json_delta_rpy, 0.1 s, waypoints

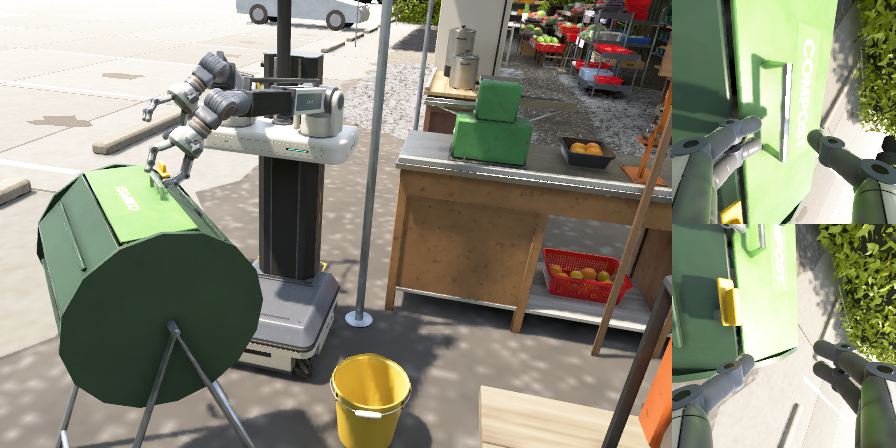R 623 -157 1155, 65 -42 -63, 46 -45 77, 56, tips 0 -37 145, 12 36 147, -12 36 147. L 791 -63 1076, 50 -50 -71, 49 -51 71, 43, tips 0 31 145, 12 -29 147, -12 -29 146. Camera 1961 660 1570, -89 -18 -42, -23 97 6

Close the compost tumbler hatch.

{"right": {"position": {"x": -1.5, "y": 1.5, "z": 6.5}, "grip": 0.45, "thumb": {"thumb_x": 0.0, "thumb_y": -0.3, "thumb_z": 0.0}, "index": {"index_x": 0.0, "index_y": 0.2, "index_z": 0.0}, "middle": {"middle_x": 0.0, "middle_y": 0.3, "middle_z": 0.0}}, "left": {"position": {"x": -28.3, "y": 28.0, "z": 33.5}, "thumb": {"thumb_x": 0.0, "thumb_y": 0.7, "thumb_z": -0.1}, "index": {"index_x": 0.0, "index_y": -0.4, "index_z": -0.1}, "middle": {"middle_x": 0.0, "middle_y": -0.7, "middle_z": -0.1}}}
